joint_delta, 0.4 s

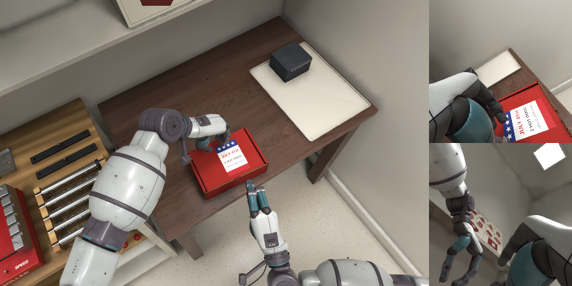R joints 2 28 -51 115 -102 -76 98, 469 -108 930, 91 -30 -27, 26 -9 96, 16, tips 21 32 153, 23 83 155, 9 54 93. L joints 63 22 -66 83 81 -60 -40, 661 -107 896, -1 -7 -100, -6 100 -7, 24, tips 20 -36 153, 30 -80 155, 5 -80 154. Torso joints 557. Base. Camera 263 86 1754, 42 -20 -89, -51 -86 -5

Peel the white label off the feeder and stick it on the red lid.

R500500500501499500499501t500501500i500500500m500501500 L507598526600541467513511t501506500i500494500m500494500 B500500500
